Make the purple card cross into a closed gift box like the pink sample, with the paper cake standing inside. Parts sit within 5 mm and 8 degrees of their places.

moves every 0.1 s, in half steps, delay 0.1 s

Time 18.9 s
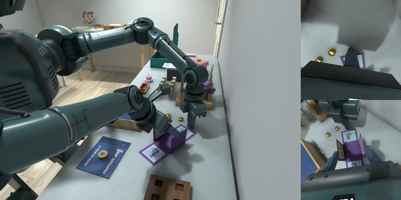C531 R513600369549576543566499425078e450539283 L538618392500600501529501404000e493537447

L491470491491500509500
L488464488483502520500
L483462481478502525500
L474464474476500526500
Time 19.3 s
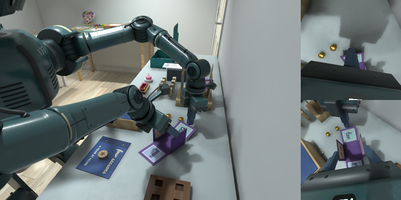C531 R513600369549576542566499425078e450539283 L536610391492599493529495404000e492536450

L461474463475500528500
R502510500 L452486456475500530500
L452502456475500528500
L456512459476500525500
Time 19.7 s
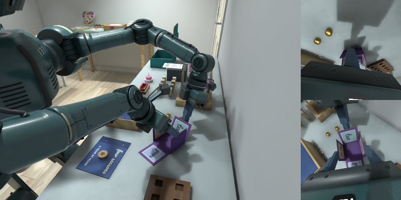C531 R513600369549576542566499425078e450539283 L528606384474594478530486406000e493539450

L459526463485500516500e502522498
L467534468e501510496
L475534478e503510492
L484532485e503510492
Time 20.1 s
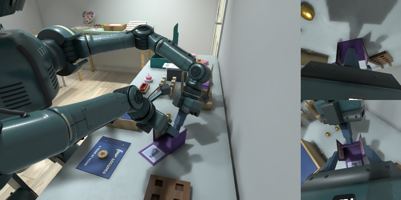C531 R513600369549576542566499425078e450539283 L519610376463587467533479408000e493544450

L491526491
L497518495498500500500
L498510498
R500510502
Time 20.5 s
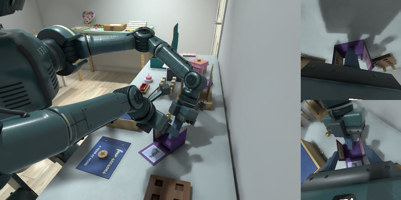C531 R513600369549576542566499425078e450539283 L517616374463587467533479408000e494546449

hold
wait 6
L498494498
L500480500
L511458510
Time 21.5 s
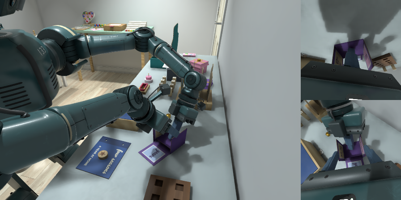C531 R513600369549576543566499425078e450539283 L517614373463587467532479408000e493545450

L525444522
L539438533
R500508502 L545440537500500502540e498476500
R500496502 L526460524501496504540
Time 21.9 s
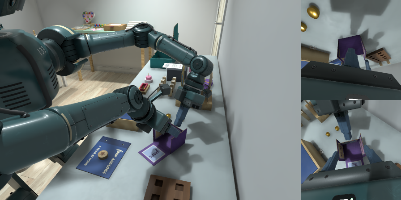C531 R513600369549576543566499425078e450539283 L523602379463587467533479408000e493542451

R496484499497498504460 L505482505503490509540
R484482487491492509460 L495492495502488511540
R470490473482486513460 L491494492502488511540
R463500468477482517460 L491494491502486511540
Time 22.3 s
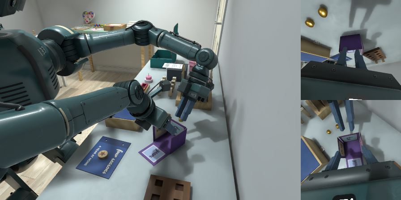C531 R510597366542582539571498429056e449535282 L524598380459584465542483411033e493540451

R463504468475482518460 L491492491504486513540
R463512468475482518460 L491492492504486513533
R464518470475482518462 L489494492502484512500
R468528471473482518500 L489496490502484512500
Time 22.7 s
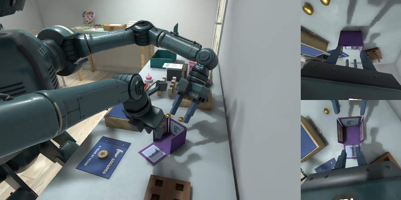C531 R502599360527592529579496439024e448533282 L522596378456582463551489415065e493540450

R472536473473482518500 L489496490502484512500
R474542474474482520500 L489496490502486511500
R474546476474482520500 L491498491502488511500
R475546478475482516500 L491498491503490509500
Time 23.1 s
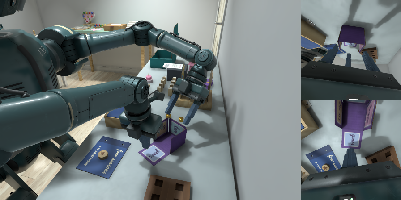C531 R496607354510599512587497452000e450533286 L520595376453578459562496421075e492540451

R479540480479484515500 L491498492503490509500
R488522488486490510500
R497506495
hold
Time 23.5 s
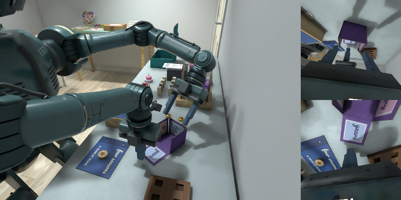C531 R492614351500600500592500461000e453536291 L518595375452577458566500425075e492540451

hold
R500518500 L498514500
R500534500 L496524499500498500500
R502532500 L498526500
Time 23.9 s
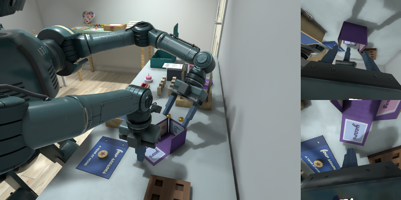C531 R492617350500600500592500461000e453536291 L518597375452577458566500425075e493541451

R504518503 L500520500e500502498
R507508507 L500510500
R512508512502500498500
R514504512
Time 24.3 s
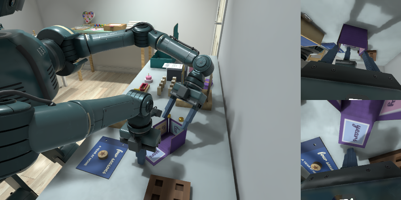C531 R492619351500600499592500460000e454539292 L518599375452577457567500426075e493542451

R511500510
R507490505
R507478507 L500510500
R509468509510498489500e490478484
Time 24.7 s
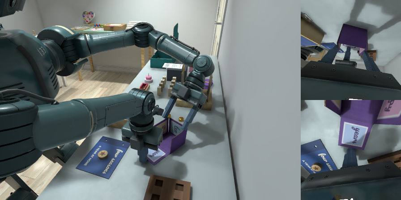C531 R494618352500600499592500460000e454539293 L518599375452576457567501426075e493542451

R512464512517498480500e483474469
R519460519522500475500
R528460527524500474500
R539470537526500474500
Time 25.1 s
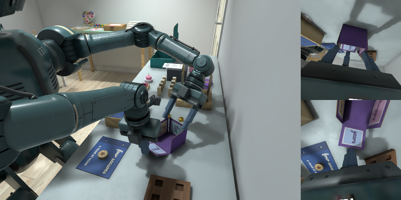C531 R496610354514598511591492460000e451534288 L518599375452577457567501426075e493542451

R546484542526500474500
R548500544525500472500
R546512542524500474500
R541524537515500484500
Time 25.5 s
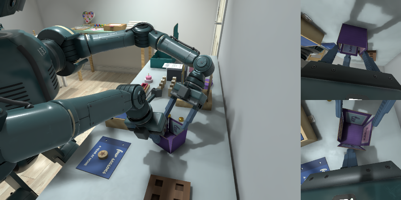C531 R506608363534589530589481458000e451537285 L518599375452576457567501426075e493542451

R535532532505500495500
R526534524
R518534515
R511526508
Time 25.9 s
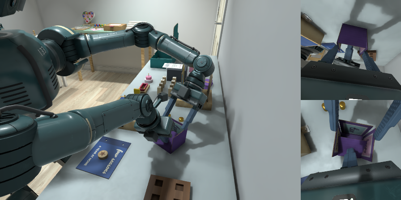C531 R514615370537586534588479457000e454545291 L518599375452576457567501426075e493542451

R506518503
R504510501
hold
hold
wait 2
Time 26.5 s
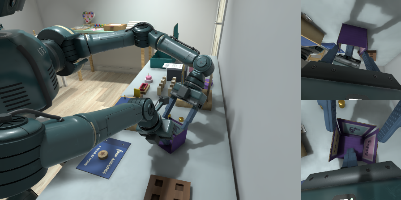C531 R514617370537586534588479457000e455546292 L518599375452577457567501426075e493542451

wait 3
R502504500
R504494501
R502480500
R491458492e492468487
R477444478e483456469
R463438464e473456453
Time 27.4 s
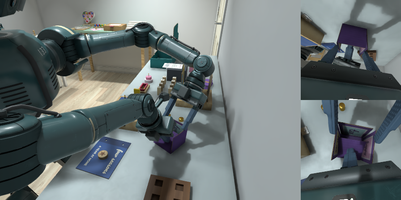C531 R513610369538586534588479457000e453540289 L518599375452576457567501426075e493542451

R454438458500498502540e466454448 L498506498
R456450461495492503540e468462456 L498492498
R462460461489486506540 L497476504500500498468
R459460455484482510540 L494466525506502491500
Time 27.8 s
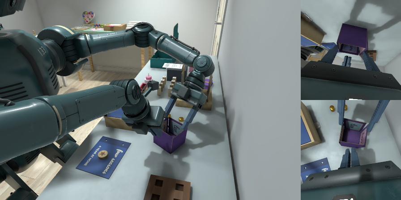C531 R504599361536587533589479459010e447533281 L518598375452577458567501425075e493541451

R449454449482478511540 L486466548511502483500
R444456444480476511540 L479464570516504478500
R442464442480474511533 L474462585520506477500
R439478438480474513500 L473468595522504475500e450466571
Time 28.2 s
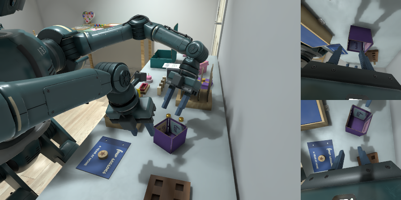C531 R494590350525593526595481477046e441527273 L515591385460585464565499424048e488534461

R436490433480476513500 L472480599524504474500e444474572
R436500433480476511500 L470494600524506474500e442492572
R436508429480476513500 L469506602523506473500e440510571
R436514431480476513500 L471514603522504475500e438526569
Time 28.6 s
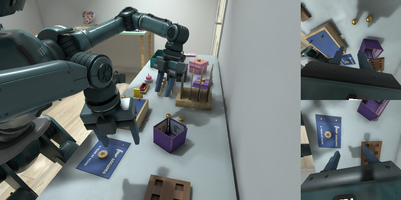C531 R480586336512598516599488498070e432524265 L509586406478596481562499422043e475530477

R438518433480476511500 L472518599522504475500e437534563
R448516443482480509500 L477516583520504479500
R462510458489486508500 L482512562514504486500
R479506476493492505500 L492508535509502493500
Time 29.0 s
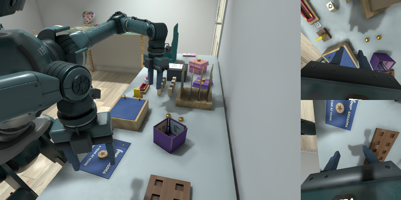C531 R466589322503600503599497516070e424524259 L503589427497600496560499420043e462537491

hold
hold
hold
hold
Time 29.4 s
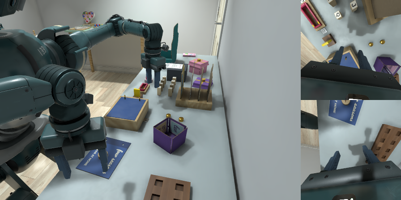C531 R464590319501600500598499520070e422525257 L502590432500600500559500419043e459539494

B499503499
B497508497
B495514495
B494519493
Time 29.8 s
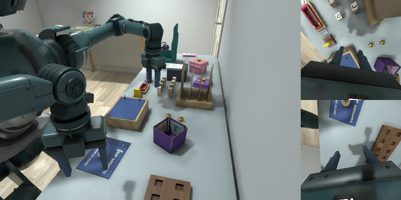C531 R463590321500600500598500519070e421525259 L502590433500600500559500419043e459539495

B493523491
B492527489
B491531488
B491533487
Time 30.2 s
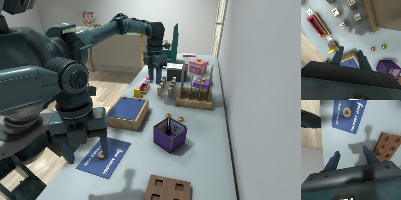C531 R462590330500600500599500516070e419525269 L504590441500600500556500417043e463539503

B490534486
B489535486
B489535486
B490534486
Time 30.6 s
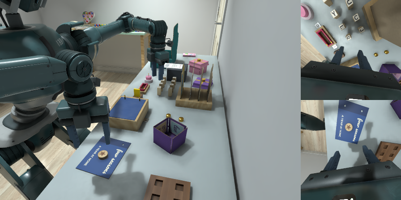C531 R461590344500600500599500512070e415525283 L508590452500600500553500415043e469539516

B491532487
B492529489
B492526490
B493522491
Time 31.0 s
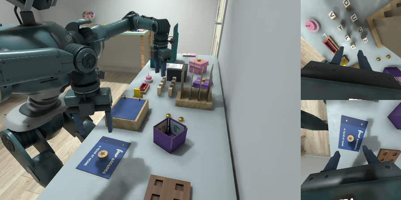C531 R460590355500600500600500508070e412525297 L511590462500600500549500413043e475539528

B495517493
B497512495
B498507497
hold
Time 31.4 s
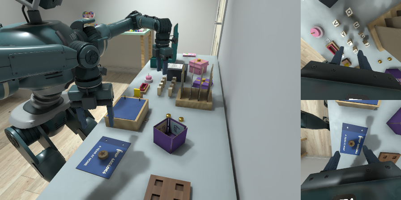C531 R460590361500600500600500506070e410525305 L513590467500600500547500412043e479539534

hold
hold
hold
hold
L490502522500510500500
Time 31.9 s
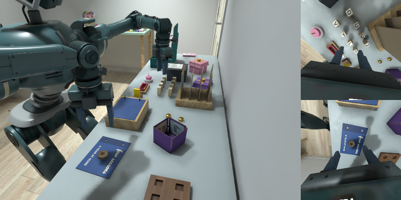C531 R460590361500600500600500506070e410525306 L513590467500600500547500412043e479539535

L477506548500520500500
L467508565500526500500
L463512573500530500500
L462518573500534500500
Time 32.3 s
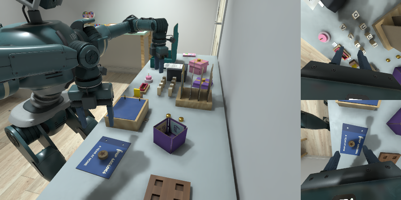C531 R460590361500600500600500506070e410525306 L509591476500600500536500407043e471547541

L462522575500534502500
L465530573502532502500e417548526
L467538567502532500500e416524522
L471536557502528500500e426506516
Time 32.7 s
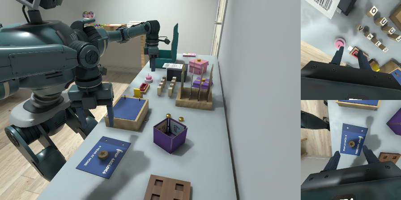C531 R460590361500600500600500506070e410525306 L501596492500600499511499401043e454562548

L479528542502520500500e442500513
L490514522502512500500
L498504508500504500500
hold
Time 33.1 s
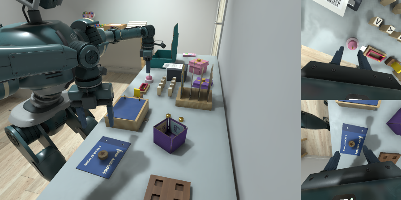C531 R460590361500600500600500506070e410525306 L496602502500600500495500400043e441563551

hold
L512494488
L522490478
L526496479
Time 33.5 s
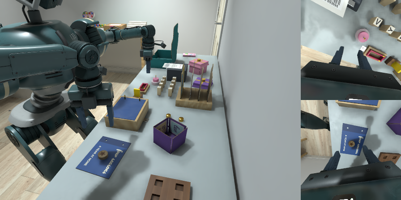C531 R460590361500600500600500506070e410525306 L498601500500600500495500400043e445561550

L522504480
L514504488
hold
hold
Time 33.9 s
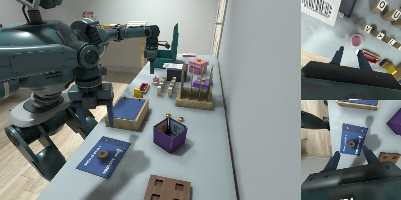C531 R460590361500600500600500506070e410525306 L502602497500600500495500400043e449559550

hold
L510498492
L520496484
L524500482
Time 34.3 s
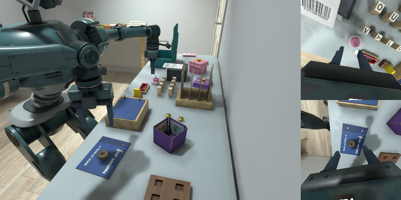C531 R460590361500600500600500506070e410525306 L504601496500600500495500400043e450558550

L520504484
L512504490
hold
hold
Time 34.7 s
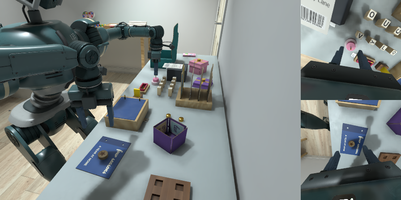C531 R460590361500600500600500506070e410525306 L507602493500600500495500400043e456556548

hold
L500522500
L498544500
L498550500
L500542500
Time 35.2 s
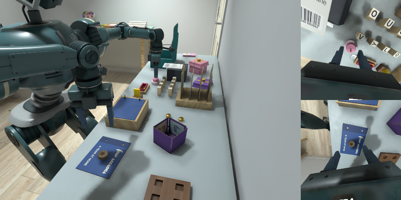C531 R460590361500600500600500506070e410525306 L507608493500600500495500400043e455555548

L500524500
hold
hold
L500498500500500500497
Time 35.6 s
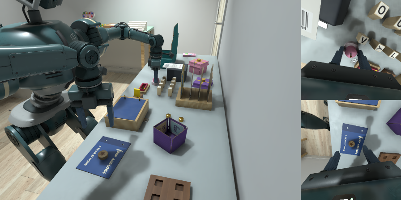C531 R460590361500600500600500506070e410525306 L507613493500600500495500400043e455555548

L502500500500500500496
hold
L500500500500500500497
hold
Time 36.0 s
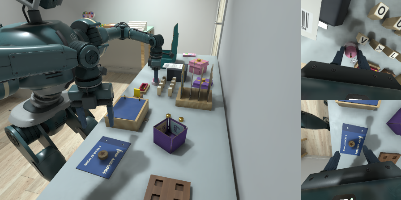C531 R460590361500600500600500506070e410525306 L507613493500600500495500400036e455555548

L500500500500500500497
hold
L500500500500500500497
hold
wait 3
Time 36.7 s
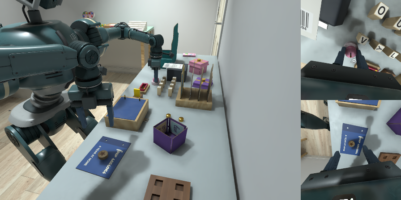C531 R460590361500600500600500506070e410525306 L507613493500600500495500400032e455555548

L500470500e498510500
L500440498
L500418490
L502408478
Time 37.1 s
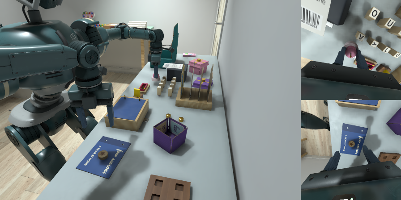C531 R460590361500600500600500506070e410525306 L507604493500600500495500400032e455556548

L505418452
L505438426
L508464408
L508486398
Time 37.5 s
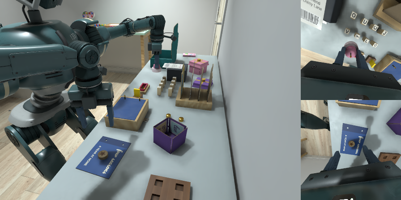C531 R460590361500600500600500506070e410525306 L508587480500600500495500400032e466550544

L508496396
L508500396e573456433
L508502396e567456427
L508500396e564460417
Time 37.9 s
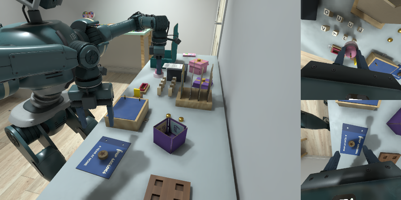C531 R460590361500600500600500506070e410525306 L509587457500600501495501400032e484540531

L508500396e558466413
L508500396e550470411
L508500394
L508500396
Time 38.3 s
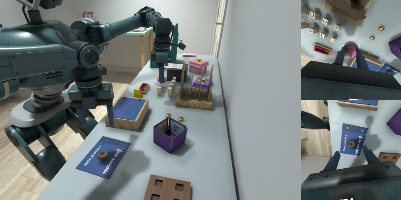C531 R460590361500600500600500506070e410525306 L511587434500600501495501400032e497532511

L508500396
L508500396
L508500396
L508500396e508492398
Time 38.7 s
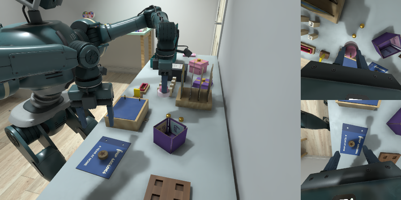C531 R460590361500600500600500506070e410525306 L512587411499600501495501400032e504529489

L508500396e500492398
L508500398
L508500398
L508502402
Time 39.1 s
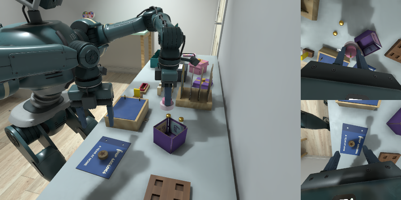C531 R460590361500600500600500506070e410525306 L514587388499600501495501400032e505529465

L507514426
L507524454
L504520480
hold
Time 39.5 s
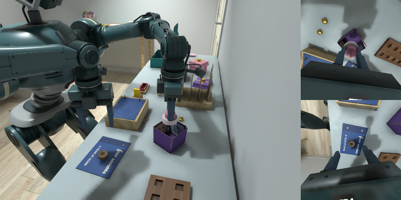C531 R460590361500600500600500506070e410525306 L515590373499600500495500400032e501533448

hold
hold
L502526500500496498500
L502556498500494498500e504522498
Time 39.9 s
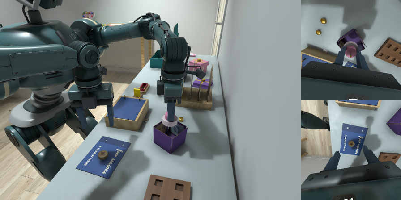C531 R460590361500600500600500506070e410525306 L515591373500600500495500400032e501533447

L500572500500496500500e504526496
L500572500
L500560500
L500542500
